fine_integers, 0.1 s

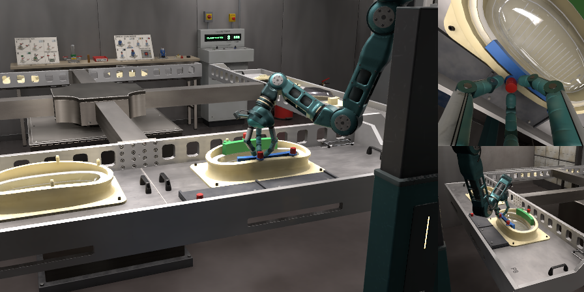R 332 286 1012, 0 0 -100, 18 -98 0, 30, tips 0 -23 153, 20 12 152, -21 12 152. Base. Camera -1136 1013 1523, 89 -35 -29, -36 -93 0
33216,28650,101164,-31274,-2819,53,3046,0,-2336,15258,2005,1157,15216,-2085,1204,15229,0,0,0

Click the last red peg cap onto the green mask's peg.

32745,30286,102787,-30840,-3056,-266,3032,0,-2325,15211,1983,1185,15171,-2092,1150,15282,7,0,-1
